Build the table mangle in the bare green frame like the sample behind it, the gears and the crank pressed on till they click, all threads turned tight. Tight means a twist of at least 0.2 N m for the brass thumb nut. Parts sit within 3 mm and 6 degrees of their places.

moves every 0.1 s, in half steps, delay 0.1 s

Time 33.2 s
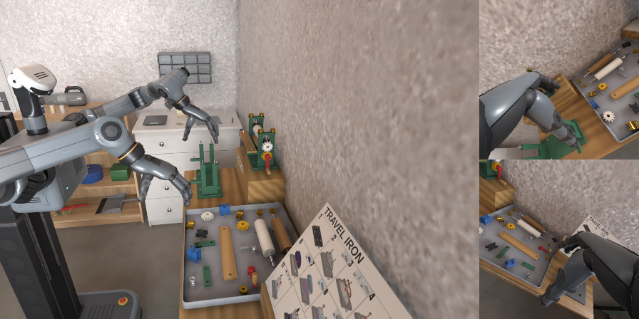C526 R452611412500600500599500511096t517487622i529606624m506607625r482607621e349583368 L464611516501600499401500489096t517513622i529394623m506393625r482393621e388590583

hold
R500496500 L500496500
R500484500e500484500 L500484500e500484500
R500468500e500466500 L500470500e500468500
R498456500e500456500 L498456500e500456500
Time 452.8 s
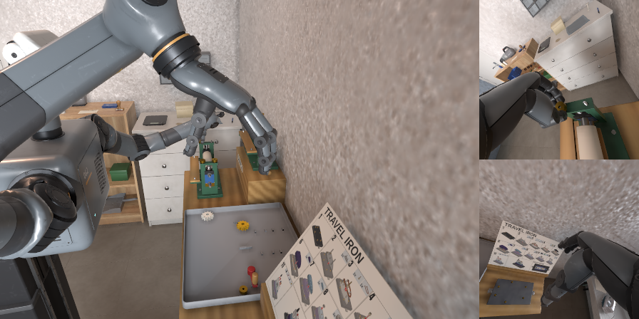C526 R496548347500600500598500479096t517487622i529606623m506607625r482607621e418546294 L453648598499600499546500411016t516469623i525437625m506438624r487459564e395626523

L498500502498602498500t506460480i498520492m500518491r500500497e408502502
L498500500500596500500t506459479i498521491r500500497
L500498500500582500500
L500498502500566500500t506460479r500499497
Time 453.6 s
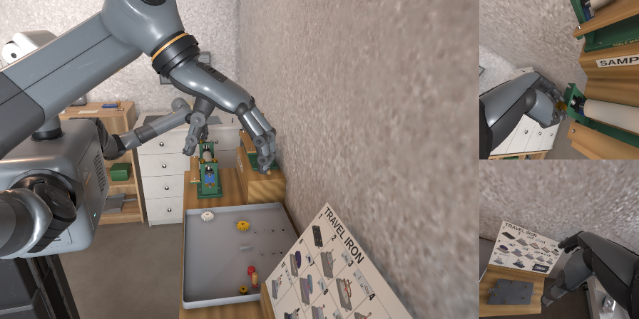C526 R496548347500600500598500479096t517487622i529606623m506607625r482607621e418546294 L452648598500600499439499421015t516469623i525436624m506439624r487458557e372625523

L500498500498552500500
L500498500498552500500
L500498500500552498500
L500498500500552498500t502464483i498520492m500516492r500499500
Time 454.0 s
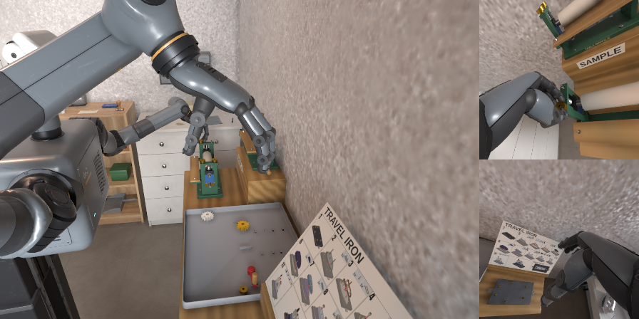C526 R496548347500600500598500479096t517487622i529606623m506607625r482607621e418546294 L452648598499600499413499450014t519468623i525436624m506439624r486458557e371621526

L502498500500552500500t502461480i498522491m500517491
L502498498500552502500t500462480
L500498498500546500500t499465483i498521492m500514493
L500498498500532500500t500461480i498523491m500516492
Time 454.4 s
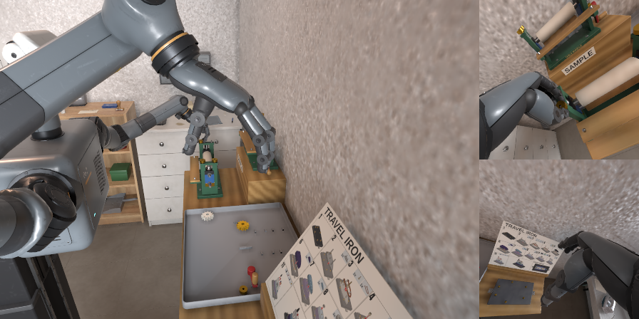C526 R496548347500600500598500479096t517487622i529606623m506607625r482607621e418546294 L452648598500600499401500486014t521468623i525436625m506440623r486457556e376616529

L500498496500522500500t499461480
L500498496500520500500
L500498498500498500500
hold
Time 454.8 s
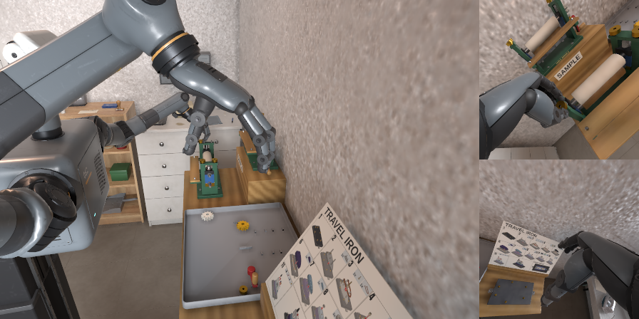C526 R496548347500600500598500479096t517487622i529606623m506607625r482607621e418546294 L452648598500600499400501506014t520468623i525436625m506440624r486457557e380613530

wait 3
Lt499467484i498520492m500515493
Lt499485495i499508497m500506497
Lt500501500i500499500m500499500
Lt500501500i500499500
